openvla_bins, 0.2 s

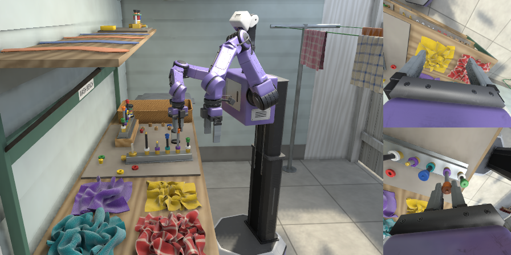R -71 11 1668, -1 94 33, 82 -18 54, 22. L 82 30 1283, 0 94 33, 28 32 -90, 94. Base. Camera 749, 0 -94 -33

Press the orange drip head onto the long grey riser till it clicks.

128 128 129 128 129 127 90 128 128 128 128 128 128 255 128 128 128
